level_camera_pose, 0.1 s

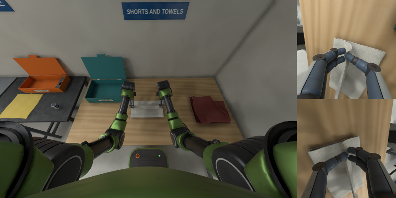R 112 775 415, 1 91 -41, -9 -41 -91, 0, tips 0 -6 141, 12 11 145, -12 11 145. L -144 776 411, 1 91 -41, -12 41 90, 0, tips 0 6 140, 12 -10 145, -12 -9 144. Base. Head 0 58. Camera 853, 0 85 53, 100 0 0
R528694354501591459491459409000t500500500i500500500m500500500 L464694353501591459488541590000t500500500i500500500m500500500 B500500500 E500500

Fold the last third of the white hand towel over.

R528699359501589455491456411000t500519489i500481491m500481491 L464699358501590455488544589000t500483490i500518491m500517492
